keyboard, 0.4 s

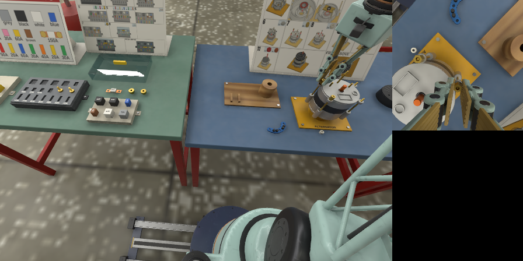R 498 467 532, 0 100 -1, -52 1 85, 12. Base. Camera 1443, 0 85 53, 100 0 0

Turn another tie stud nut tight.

> a1 e36 x4
